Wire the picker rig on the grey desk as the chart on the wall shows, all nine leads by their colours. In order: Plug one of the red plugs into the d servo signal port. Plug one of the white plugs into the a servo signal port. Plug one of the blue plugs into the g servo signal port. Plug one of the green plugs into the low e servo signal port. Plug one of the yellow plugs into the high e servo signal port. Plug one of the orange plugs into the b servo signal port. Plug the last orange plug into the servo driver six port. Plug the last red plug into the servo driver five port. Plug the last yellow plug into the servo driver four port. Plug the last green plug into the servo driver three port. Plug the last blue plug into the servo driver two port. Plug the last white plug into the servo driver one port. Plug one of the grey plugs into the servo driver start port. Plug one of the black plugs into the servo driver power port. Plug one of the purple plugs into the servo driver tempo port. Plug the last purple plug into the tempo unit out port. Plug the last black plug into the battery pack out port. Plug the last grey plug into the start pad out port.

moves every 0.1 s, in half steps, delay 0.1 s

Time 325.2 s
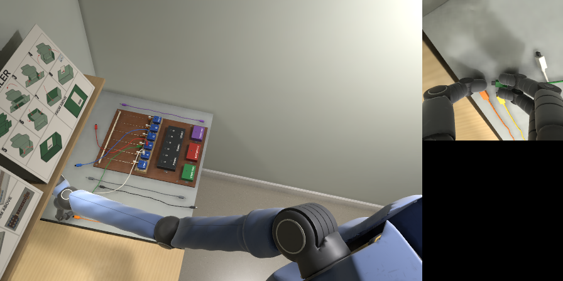C556 R388887396509599494560500580019t500478659i515520660m485520660e501811349

R493498505
R485498511499500501500
R478498515
R478498518
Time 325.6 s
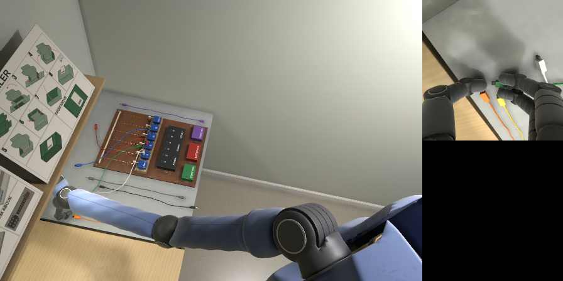C556 R385887397509599493560500580019t500478659i515520660m485520659e497808350

R478496518i500501501m500501501
R484494515
R492490509
R500484503
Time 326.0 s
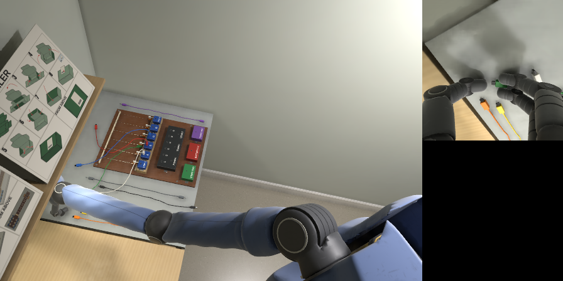C556 R380887401509599493560500580019t500478659i515520660m485520660e492802352

R503472500m500501501
R503466500501504501500
R504474501501520501500
R506486503503538500500
